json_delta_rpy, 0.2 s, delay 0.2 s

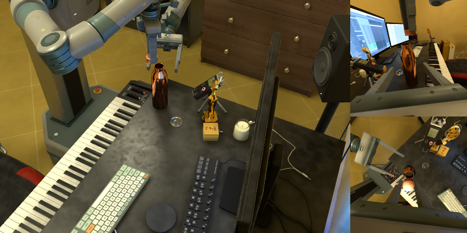R 555 -166 263, 0 0 -100, 65 -76 0, 42. L 549 -80 140, 34 -92 -20, -94 -34 0, 101. Camera 1095 -1058 1087, -30 60 -74, 89 46 1

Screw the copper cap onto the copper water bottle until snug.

{"right": {"grip": 0.25}, "left": {"position": {"x": 10.0, "y": -27.3, "z": -5.9}, "rotation": {"roll": 0.2, "pitch": 0.2, "yaw": -0.1}, "grip": 0.68}}
